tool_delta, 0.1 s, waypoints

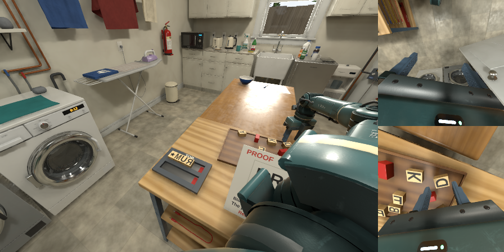R 505 465 529, 1 100 -1, 100 -1 6, 52. L -458 143 51, 0 100 0, -77 0 -64, 110. Base. Head -40 36. Camera 531, 0 59 81, 100 0 0

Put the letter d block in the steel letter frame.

R502502501499500500500 L500500500 B500500500 E501500
